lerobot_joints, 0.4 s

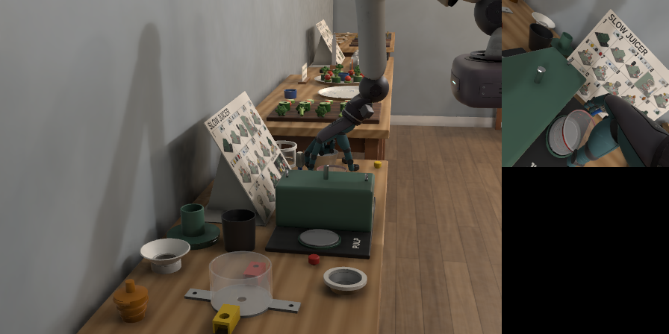R joints 17 64 -4 119 -29 -40 1, 442 -78 110, -3 -1 -100, 99 16 -3, 93, tips 15 -7 124, 24 101 125, 6 101 125, -10 41 63, -21 40 58. Torso joints 840. Base. Camera 275 1449 603, 23 -92 -30, -97 -24 -3
{"j1.pos": 17.5, "j2.pos": 63.8, "j3.pos": -3.7, "j4.pos": 119.3, "j5.pos": -29.4, "j6.pos": -39.8, "j7.pos": 1.4, "grip.pos": 97, "thumb_x.pos": 15.0, "thumb_y.pos": -6.9, "thumb_z.pos": 124.5, "index_x.pos": 24.0, "index_y.pos": 101.2, "index_z.pos": 125.5, "middle_x.pos": 6.3, "middle_y.pos": 101.1, "middle_z.pos": 125.3, "ring_x.pos": -9.8, "ring_y.pos": 40.7, "ring_z.pos": 62.9, "little_x.pos": -21.4, "little_y.pos": 39.5, "little_z.pos": 57.6, "t1.pos": 839.8, "forward.pos": 0.0, "left.pos": 0.0, "turn_left.pos": 0.0}

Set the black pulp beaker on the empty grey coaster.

{"j1.pos": 8.9, "j2.pos": 53.9, "j3.pos": -0.1, "j4.pos": 120.5, "j5.pos": -23.5, "j6.pos": -30.8, "j7.pos": 3.8, "grip.pos": 97, "thumb_x.pos": 14.9, "thumb_y.pos": -7.0, "thumb_z.pos": 124.5, "index_x.pos": 23.9, "index_y.pos": 101.1, "index_z.pos": 125.5, "middle_x.pos": 6.2, "middle_y.pos": 101.8, "middle_z.pos": 125.2, "ring_x.pos": -9.8, "ring_y.pos": 40.6, "ring_z.pos": 66.0, "little_x.pos": -21.0, "little_y.pos": 38.9, "little_z.pos": 59.9, "t1.pos": 839.7, "forward.pos": 0.0, "left.pos": 0.0, "turn_left.pos": 0.0}
